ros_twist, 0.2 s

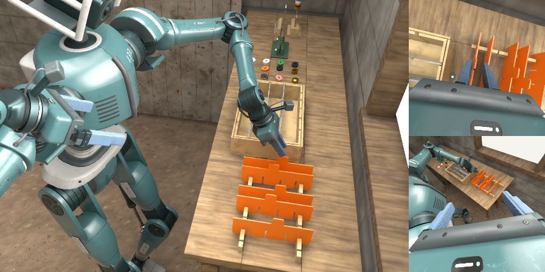R 273 -244 541, 36 73 -58, 90 -43 1, 110. L 507 260 134, 51 14 -85, 25 -97 0, 26. Base. Camera 694 -680 1031, -32 67 -67, 90 44 0

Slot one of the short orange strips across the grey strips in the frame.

right_twist: {linear: {x: 0.000, y: 0.000, z: 0.000}, angular: {x: 0.00, y: 0.00, z: 0.00}}
right_gripper: {position: 0.110}
left_twist: {linear: {x: 0.013, y: 0.007, z: -0.060}, angular: {x: 0.00, y: 0.00, z: 0.00}}
left_gripper: {position: 0.026}
cmd_vel: {linear: {x: 0.000, y: 0.000}, angular: {z: 0.00}}
